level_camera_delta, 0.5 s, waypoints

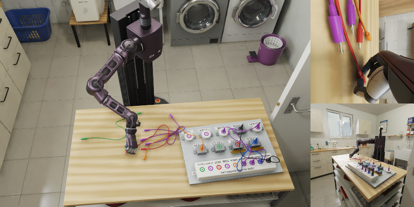R -193 1425 755, -51 79 -34, 55 0 -84, 2, tips 15 28 90, 16 49 91, 5 37 60, -8 34 53, -18 33 49. Base. Camera 1427, -2 79 61, 100 3 0

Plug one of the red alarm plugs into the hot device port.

R502491502501500500498t501504498i500495497m500500496r500500496l501500496 B500500500
